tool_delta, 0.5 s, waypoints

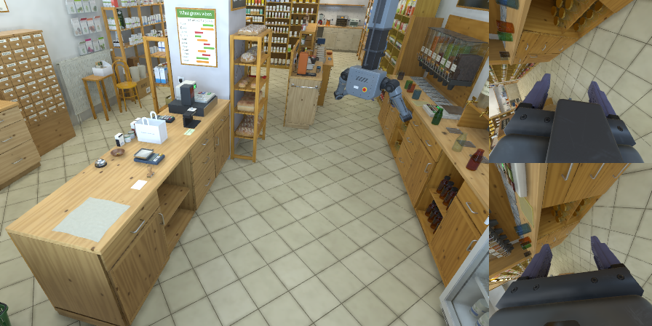R 1714 1060 2965, 59 67 46, -53 74 -41, 76. L 1560 1059 3165, 59 67 45, -52 74 -42, 76. Base. Camera 2050, 1 54 84, 100 -2 0

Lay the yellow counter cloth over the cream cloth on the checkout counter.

R500500500500500500500 L501500500500500500500 B651517417
